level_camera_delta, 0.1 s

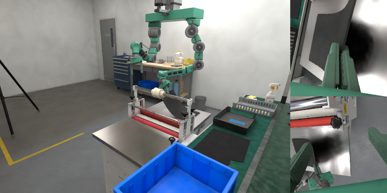R -77 302 1542, 6 95 -32, -83 23 51, 104. L 227 523 1548, 22 67 -71, -56 68 47, 3. Base. Camera 1434, 0 33 94, 100 0 0

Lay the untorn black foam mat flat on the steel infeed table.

R500500500500500500500 L481550516499500497497 B500500500
